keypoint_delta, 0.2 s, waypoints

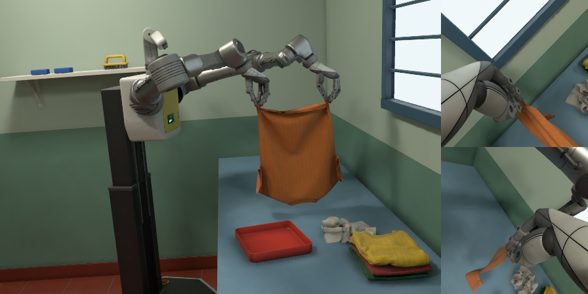R 129 216 1695, 0 100 0, 87 0 50, 0, tips 18 49 132, 25 58 135, 6 56 134, -11 53 131. L 406 217 1694, 0 100 1, -97 0 25, 0, tips 18 -46 133, 26 -60 135, 6 -58 134, -11 -54 131. Base. Camera 1482, -2 22 98, 100 7 0

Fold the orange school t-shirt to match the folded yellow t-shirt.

R501533532499499499499499499t501510495i498492497m500497498r500501500 L501530535499500500499500500t501488496i497510496m500503498r500500500 B500501500
